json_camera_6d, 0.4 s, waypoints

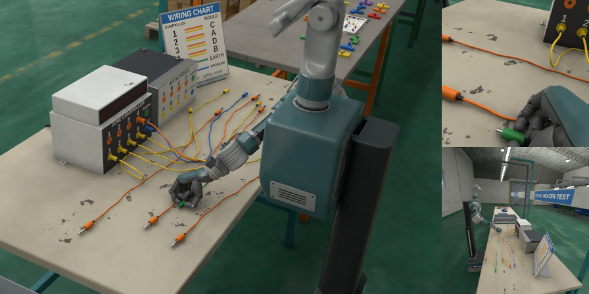R -117 179 1783, -28 95 10, -87 -30 38, 4, tips 18 32 107, 18 59 108, 6 43 74, -10 40 66, -21 39 59. Base. Camera 1948, 7 -85 -53
{"arm": {"position": [-0.117, 0.179, 1.783], "rotation": [-0.392, -0.020, -0.920, -0.875, -0.302, 0.379], "gripper": 0.004, "thumb": [0.018, 0.032, 0.107], "index": [0.018, 0.059, 0.108], "middle": [0.006, 0.043, 0.074], "ring": [-0.010, 0.040, 0.066], "little": [-0.021, 0.039, 0.059]}, "base": [0.000, 0.000, 0.000]}

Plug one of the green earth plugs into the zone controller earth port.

{"arm": {"position": [-0.117, 0.167, 1.778], "rotation": [-0.400, -0.024, -0.916, -0.871, -0.303, 0.387], "gripper": 0.000, "thumb": [0.019, 0.047, 0.099], "index": [0.021, 0.045, 0.100], "middle": [0.006, 0.043, 0.071], "ring": [-0.010, 0.040, 0.063], "little": [-0.021, 0.039, 0.057]}, "base": [0.000, 0.000, 0.000]}
